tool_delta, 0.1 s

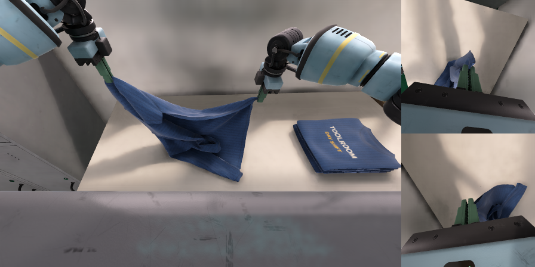R 236 398 488, 0 99 10, -1 10 -99, 4. L -294 280 447, 1 100 5, -1 -5 100, 3. Base. Head 0 52. Camera 1432, 0 79 62, 100 0 0

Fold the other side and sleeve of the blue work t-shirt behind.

R509499464501500500498 L499503483498500501499 B500500500
